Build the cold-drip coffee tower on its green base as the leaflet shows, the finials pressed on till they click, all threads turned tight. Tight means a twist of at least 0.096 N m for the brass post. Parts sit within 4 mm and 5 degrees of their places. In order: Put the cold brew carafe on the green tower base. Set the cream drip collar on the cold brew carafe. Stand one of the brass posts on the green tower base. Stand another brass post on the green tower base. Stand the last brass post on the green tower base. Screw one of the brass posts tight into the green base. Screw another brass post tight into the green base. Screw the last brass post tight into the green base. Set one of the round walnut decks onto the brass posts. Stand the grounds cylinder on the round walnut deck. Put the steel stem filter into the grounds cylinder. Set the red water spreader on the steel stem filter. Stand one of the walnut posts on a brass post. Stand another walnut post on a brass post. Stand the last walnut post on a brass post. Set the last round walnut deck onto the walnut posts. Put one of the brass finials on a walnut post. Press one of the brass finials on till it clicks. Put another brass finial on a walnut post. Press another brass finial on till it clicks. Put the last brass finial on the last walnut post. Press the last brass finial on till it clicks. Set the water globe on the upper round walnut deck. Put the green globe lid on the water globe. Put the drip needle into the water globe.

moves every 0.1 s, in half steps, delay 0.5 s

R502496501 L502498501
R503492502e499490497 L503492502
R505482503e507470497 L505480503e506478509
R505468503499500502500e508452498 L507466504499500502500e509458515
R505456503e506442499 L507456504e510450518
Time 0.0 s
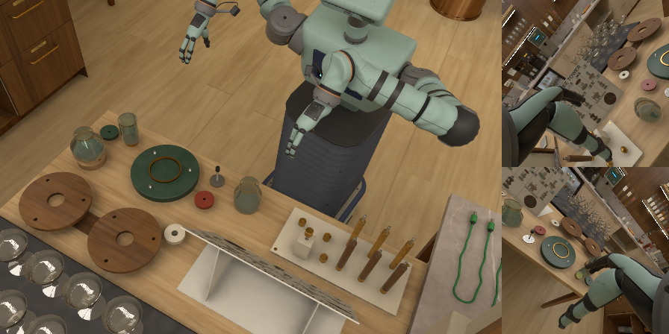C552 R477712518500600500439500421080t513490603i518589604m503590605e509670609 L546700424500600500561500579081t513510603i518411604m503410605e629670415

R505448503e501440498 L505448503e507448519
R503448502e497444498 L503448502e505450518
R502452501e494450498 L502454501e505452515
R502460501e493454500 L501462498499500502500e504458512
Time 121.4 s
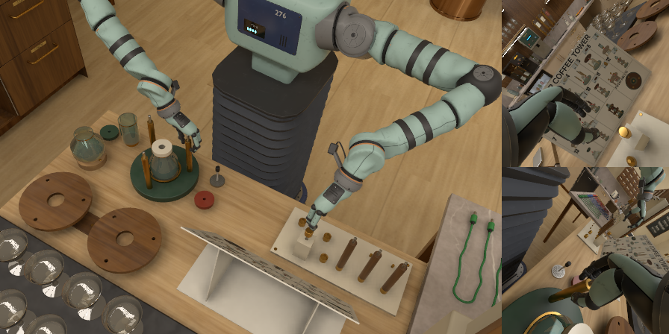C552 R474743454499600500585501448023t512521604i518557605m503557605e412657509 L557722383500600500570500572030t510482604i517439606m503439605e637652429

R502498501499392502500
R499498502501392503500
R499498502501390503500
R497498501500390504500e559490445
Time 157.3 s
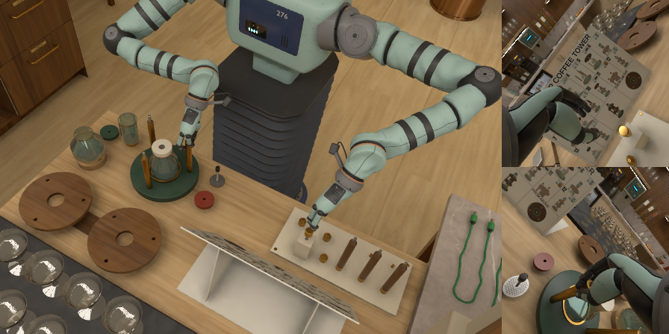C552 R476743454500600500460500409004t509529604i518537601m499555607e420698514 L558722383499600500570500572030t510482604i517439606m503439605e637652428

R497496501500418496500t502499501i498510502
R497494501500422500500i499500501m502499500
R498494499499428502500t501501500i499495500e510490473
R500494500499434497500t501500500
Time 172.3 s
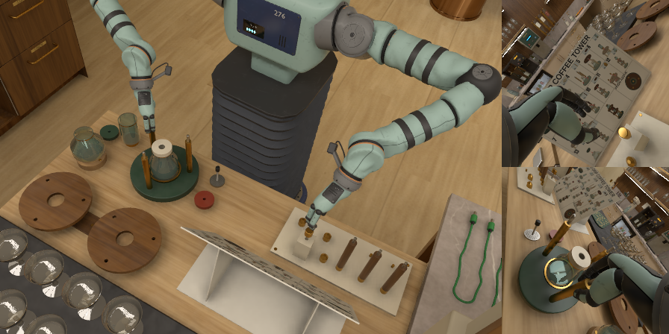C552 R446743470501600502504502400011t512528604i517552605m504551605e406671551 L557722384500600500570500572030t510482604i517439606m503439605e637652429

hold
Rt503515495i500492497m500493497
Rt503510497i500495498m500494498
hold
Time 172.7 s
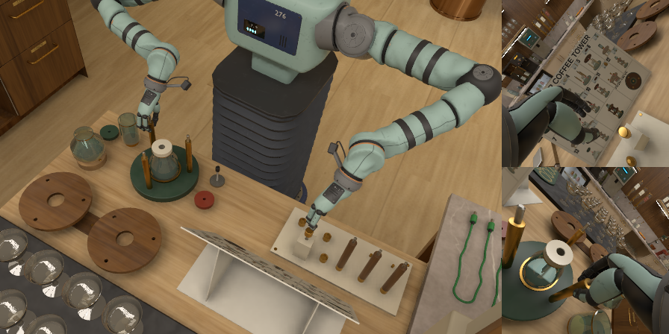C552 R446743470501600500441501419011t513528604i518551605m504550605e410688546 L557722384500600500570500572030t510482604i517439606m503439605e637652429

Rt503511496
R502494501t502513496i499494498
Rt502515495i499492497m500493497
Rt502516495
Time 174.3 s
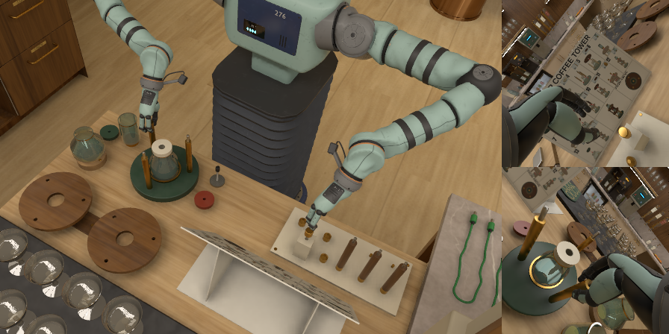C552 R447743470500600501477501403015t514525604i518553605m503552606e408683549 L557722384500600500570500572030t510482604i517439606m503439605e637652429

R497496501501426498500t499499500
R501496503501420498500
R503496502499408497500
R502496501501398498500
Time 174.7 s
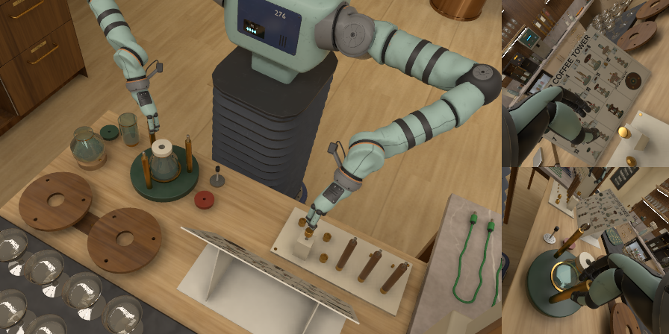C552 R447743470500600500546500411021t514522605i518556605m503556605e405667549 L557722384500600500570500572030t510482604i517439606m503439605e637652429

R502498501501394498500
R502498501500392500500e515516413
R501496503502390501500
R501496503502392501500
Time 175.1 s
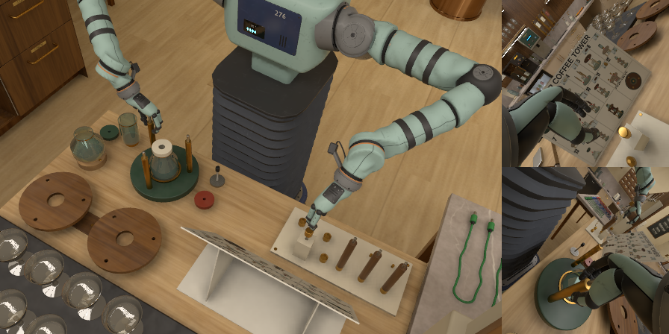C552 R446742470499600500588501453023t513522604i518557605m503558605e405664542 L557722384500600500570500572030t510482604i517439606m503439605e637652429

R499498502501392503500
R499498502501390503500
R502498501501392503500
R502498501501392503500
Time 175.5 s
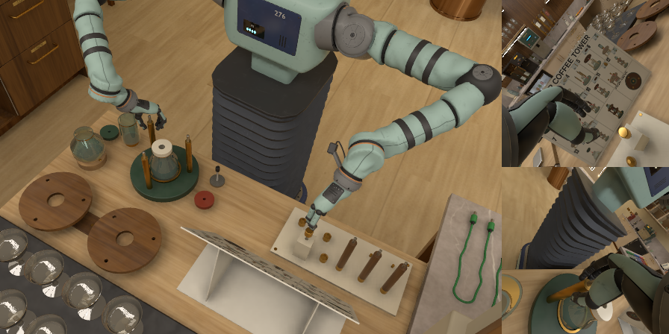C552 R446742470501600499595499532023t513521604i518557605m503558605e407670527 L557722384500600500570500572030t510482604i517439606m503439605e637652429

R499496502501392503500
R499498502499392502500
R499498502499392502500
R501498503499390502500
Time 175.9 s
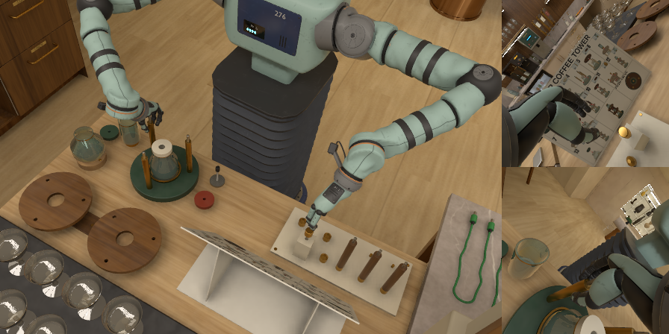C552 R446742470501600499540500592023t513521604i518557605m503558605e412671511 L557722384500600500570500572030t510482604i517439606m503439605e637652429

R499498502499392502500
R500498500499402502500e492514521
R502498501499440502500
R501498503499480502500
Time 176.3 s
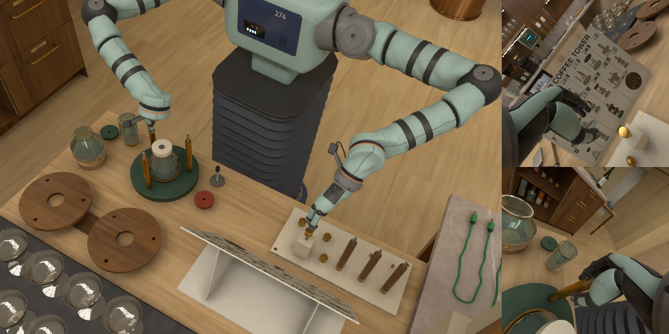C552 R446742470502600500459501591023t513521604i518557605m503558605e416672502 L557722383500600500570500572030t510482604i517439606m503439605e637652429

hold
hold
hold
hold
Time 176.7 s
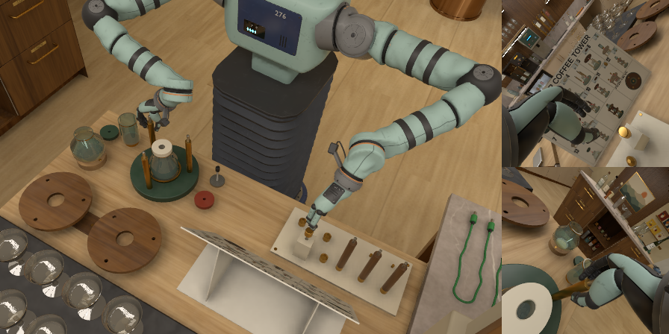C552 R446742469501600501408500538023t513521604i518557605m503558605e416675505 L557722384500600500570500572030t510482604i517439606m503439605e637652429

R500498504
R498498506
hold
hold
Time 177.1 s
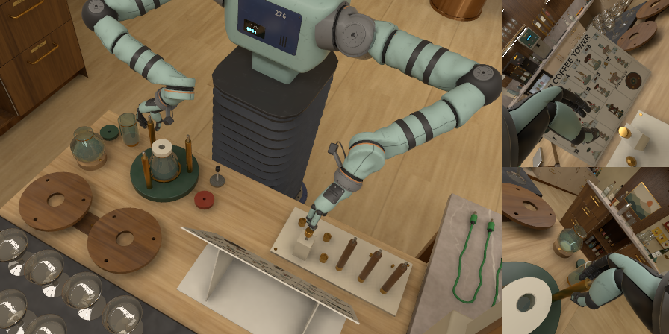C552 R446742469500600500406500535023t513521604i518557605m503558605e415675505 L557722383500600500570500572030t510482604i517439606m503439605e637652429

hold
Rt500505500i500496500m500494500
hold
Rt500505500i500496500
Rt500505500i500496500m500494500
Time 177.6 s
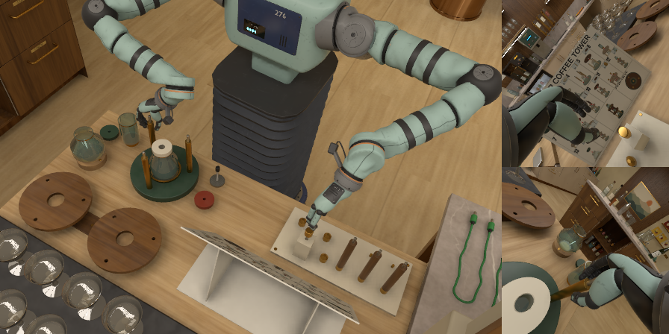C552 R446742470500600500406500535023t513521604i518557605m503558605e415675506 L557722384500600500570500572030t510482604i517439606m503439605e637652429

Rt500499500i500496500m500494500
Rt500499500i500501500m500494500
Rt500505499i499498499m501499499
Rt501513497i499494498m501498498
Rt501515496i499492498m501497498
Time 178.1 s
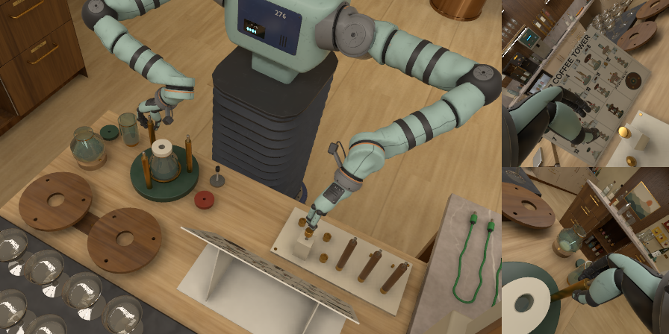C552 R446742470500600500406500535014t513525605i518553605m503552606e415675506 L557722384500600500570500572030t510482604i517439606m503439605e637652429

Rt501513496m500496498
R499498502500522500500m500495498
R498498503500564500500i500492497
R498498503500592500500t501513496
R499498502500598500500t502515495i500491497
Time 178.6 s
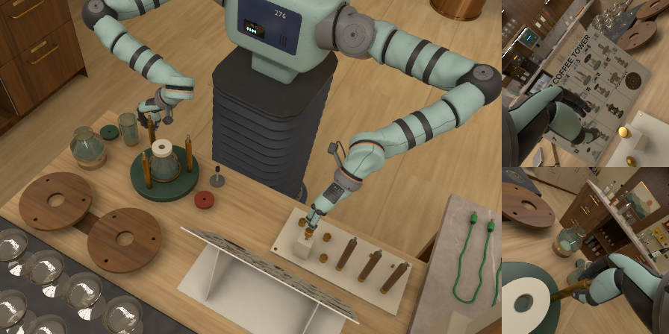C552 R446742470500600500406500535011t513527605i518552605m504550606e415675506 L557722384500600500570500572030t510482604i517439606m503439605e637652429

R498498503500600500500t503517494m500495497
R500498504498600499500t503517494i499490497m500494497
R500498504499600497500
R497496505501600498500t503517494m501495498
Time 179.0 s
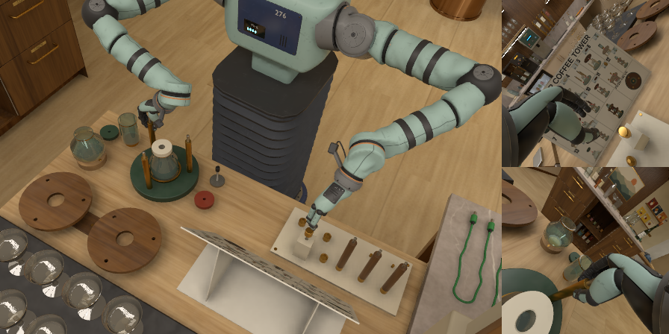C552 R446742470500600500422500563011t512527605i518551605m503549606e416672503 L557722384500600500570500572030t510482604i517439606m503439605e637652429

R498496506500600500500
R501498506500600500500
R500498504501600498500
R498496506499600497500
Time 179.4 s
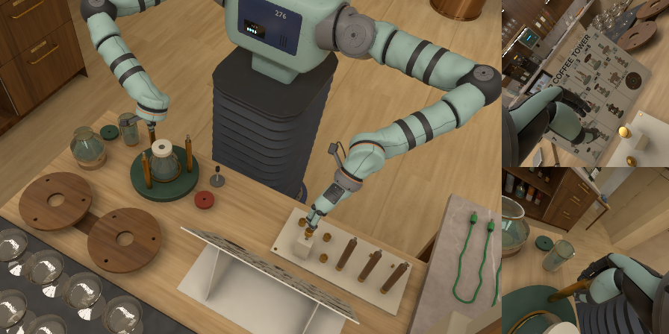C552 R446742470500600500488500599010t512527604i518551605m503549605e417668501 L557722383500600500570500572030t510482604i517439606m503439605e637652429

R500496507498600499500
R501498506500600500500
R501498506500600500500
R501496506498600499500t505517494e486482574
